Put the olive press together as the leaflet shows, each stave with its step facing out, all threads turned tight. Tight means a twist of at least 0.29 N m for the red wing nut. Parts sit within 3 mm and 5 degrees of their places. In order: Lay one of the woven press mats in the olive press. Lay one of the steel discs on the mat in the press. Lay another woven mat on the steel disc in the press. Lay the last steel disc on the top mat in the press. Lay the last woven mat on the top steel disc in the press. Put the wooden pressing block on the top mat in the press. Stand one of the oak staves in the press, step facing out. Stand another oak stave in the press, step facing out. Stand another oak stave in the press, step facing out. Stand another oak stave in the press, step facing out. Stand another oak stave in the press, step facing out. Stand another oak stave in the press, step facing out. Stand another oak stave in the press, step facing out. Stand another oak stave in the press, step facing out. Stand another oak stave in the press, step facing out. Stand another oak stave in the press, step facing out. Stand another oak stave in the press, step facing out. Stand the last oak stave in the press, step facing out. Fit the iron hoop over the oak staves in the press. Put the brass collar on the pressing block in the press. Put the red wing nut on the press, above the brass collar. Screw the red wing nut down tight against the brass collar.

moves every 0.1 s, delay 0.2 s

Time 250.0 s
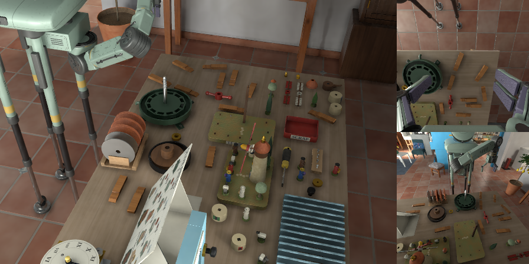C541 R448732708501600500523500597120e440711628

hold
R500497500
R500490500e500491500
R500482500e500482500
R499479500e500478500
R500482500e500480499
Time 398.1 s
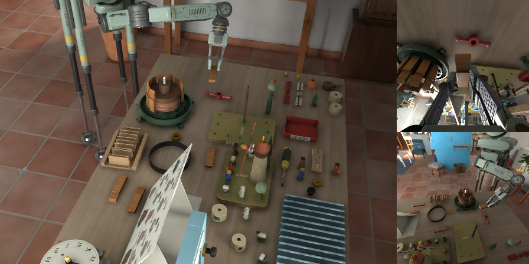C541 R520763668488584448599505486027e440708677

B506494503
B509489505
B512485506
B516481508
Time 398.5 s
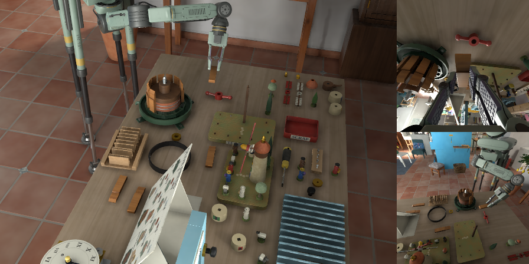C541 R520762667488584447599505487027e440708676

B519477510
B523473512
B525471512
B528468514
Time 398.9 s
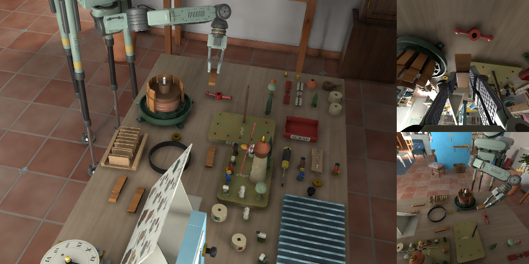C541 R520762661490584447599505489027e439708668

B529466515
B531463516
B533461517
B534460517
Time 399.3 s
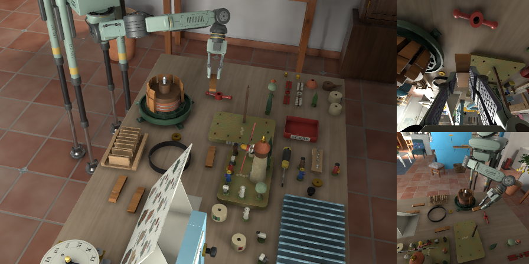C541 R519762649492584447600505494027e438708649

B536458518
B537457519
B538457519
B538457519
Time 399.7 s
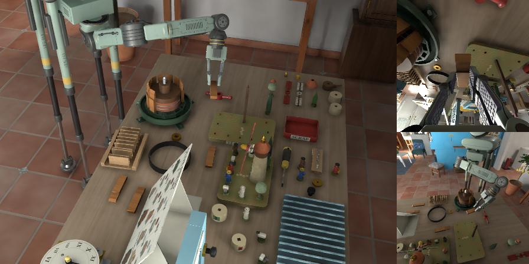C541 R519762635495584446600505499027e439708631

B537457519
B536458518
B536458518
B534460517
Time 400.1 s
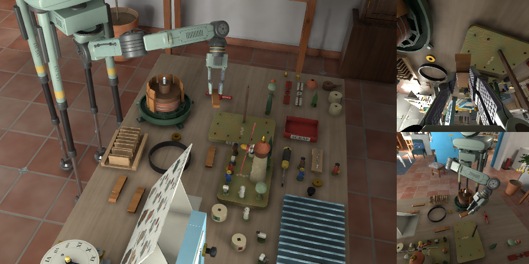C541 R520763620498584446600505505027e440708612

B532462516
B531464516
B529466515
B526469513
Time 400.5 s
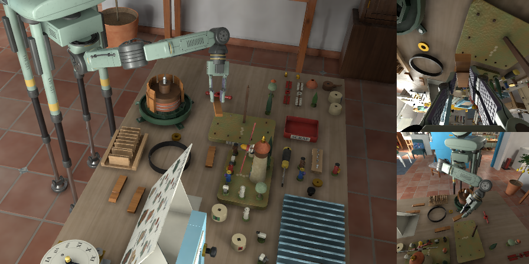C541 R521763609501584446599505509027e441708598

B523472512
B520476510
B517480509
B514484507
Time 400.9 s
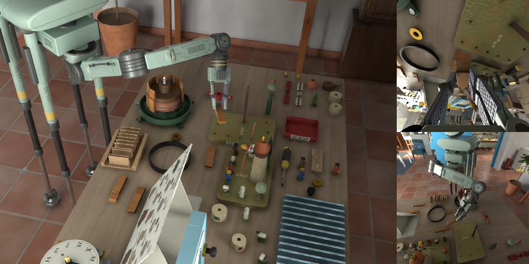C541 R523763598503584446599505513027e443708585

B511487506
B507491504
B504495502
hold
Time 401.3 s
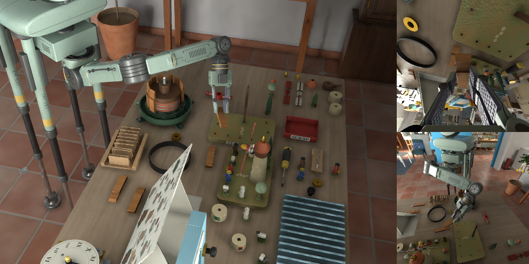C541 R524763592504584446599505516027e445708577

hold
hold
hold
hold
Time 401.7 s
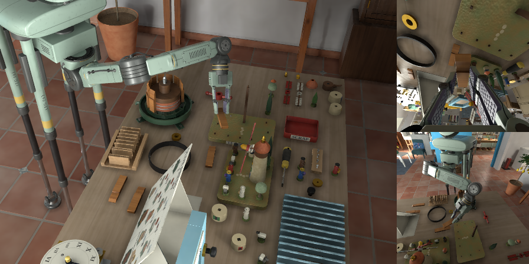C541 R524763591504584446599505516027e445708576

R495495503505499506500
R488490506512499512500
R481487509519498517500
R476488512524496521500
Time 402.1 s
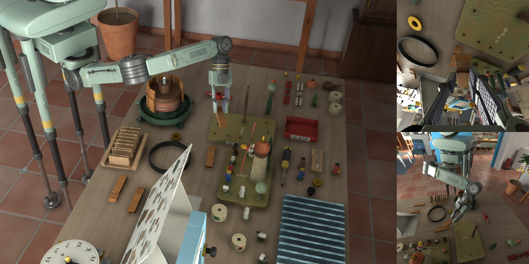C541 R522761592500587451598510517027e445708576

R474493515527494521500
R472498518530492520500e499511492
R471501519532491519500e496504493
R473502520533491517500e496501494
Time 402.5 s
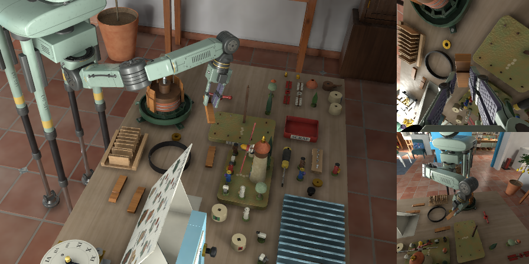C541 R512757598474595483590530532027e445712574

R476502521534492516500e496504494
R478502522534492513500e498507493
R478507523535493510500e495520485
R478513524535494507500e492534477
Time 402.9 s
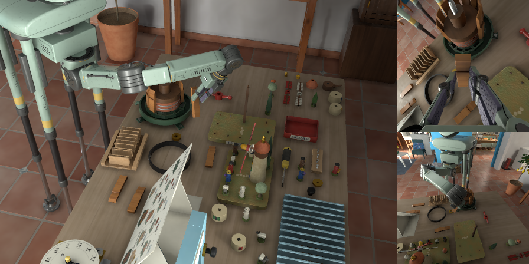C541 R501758606451584523576529558027e444714571

R479518523529496504500e490536476
R480519522522498502500e489531479
R482518519512499501500e489521485
R485516514e492510491
